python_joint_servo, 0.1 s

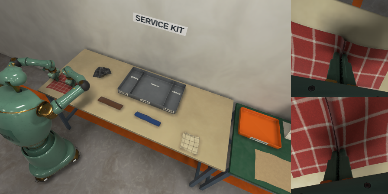R joints 125 31 -106 104 -107 96 -48, 526 -122 13, 0 0 -100, 100 -2 0, 3. L joints 115 25 -94 99 130 -107 19, 533 78 13, 0 1 -100, 100 1 0, 3. Torso joints 156. Base. Camera -287 -1095 1287, 60 17 -78, 35 -93 7
right.servo_j([2.182, 0.544, -1.848, 1.823, -1.861, 1.673, -0.832])
right.gripper.move(0.003)
left.servo_j([2.014, 0.430, -1.637, 1.724, 2.275, -1.876, 0.329])
left.gripper.move(0.003)
torso.move(0.156)
base.move(0.000, 0.000, 0.000)

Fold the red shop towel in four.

right.servo_j([2.185, 0.544, -1.848, 1.821, -1.858, 1.676, -0.839])
right.gripper.move(0.000)
left.servo_j([2.019, 0.430, -1.639, 1.723, 2.282, -1.880, 0.329])
left.gripper.move(0.001)
